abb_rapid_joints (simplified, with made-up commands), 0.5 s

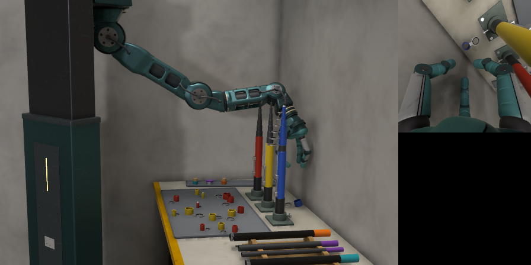R joints 46 51 47 -35 -73 -109, 473 -485 159, 15 -9 -98, 35 94 -3, 41, tips 0 -29 153, 25 14 152, -25 14 153. Torso joints 652. Base. Camera -1062 -1232 548, 79 59 -17, 61 -80 1
MoveAbsJ [46.1,51.4,46.9,-34.7,-72.7,-109.5], v10, fine, tool0;
g_MoveTo 41.5;
Set_thumb [0.0,-29.2,152.7];
Set_index [25.0,14.4,152.2];
Set_middle [-25.1,14.5,152.5];
Set_torso [652.0];
Set_base [0.0,0.0,0.0];

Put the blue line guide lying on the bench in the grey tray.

MoveAbsJ [46.1,51.4,47.9,-34.5,-73.5,-110.1], v150, fine, tool0;
g_MoveTo 41.9;
Set_thumb [0.0,-29.9,152.8];
Set_index [25.2,14.3,152.2];
Set_middle [-25.2,14.5,152.5];
Set_torso [599.6];
Set_base [0.1,0.0,0.0];
